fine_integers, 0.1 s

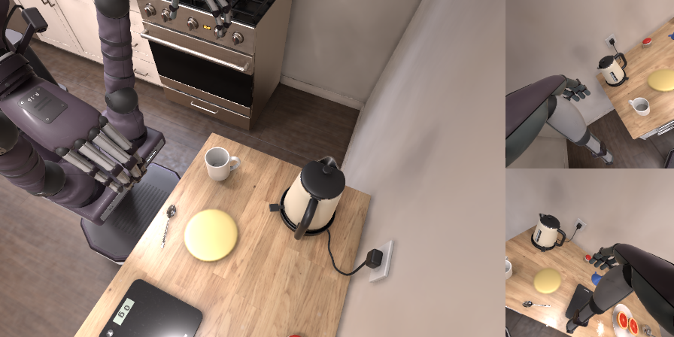R 501 -184 460, 0 0 -100, 100 0 0, 114, tips 15 -24 137, 21 109 141, 4 109 141, -13 110 136, -28 111 118. L 439 218 451, 0 0 -100, -100 0 0, 114, tips 15 24 137, 21 -109 141, 4 -109 140, -13 -110 136, -28 -111 118. Camera 813 -319 852, -18 48 -86, 91 41 4
50123,-18443,45950,-22209,-22207,20,11420,1511,-2436,13742,2106,10920,14064,394,10946,14055,-1256,10998,13595,-2808,11107,11815,43869,21796,45077,22202,-22219,0,11420,1504,2441,13740,2105,-10928,14061,400,-10935,14050,-1254,-11002,13594,-2807,-11110,11814

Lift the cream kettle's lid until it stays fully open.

50072,-18468,45966,-22209,-22207,20,11420,1511,-2436,13742,2106,10920,14064,394,10846,14055,-1256,10998,13595,-2808,11107,11815,43810,21761,45091,22202,-22219,0,11420,1504,2441,13740,2105,-10928,14061,400,-10935,14050,-1254,-11002,13594,-2807,-11110,11814
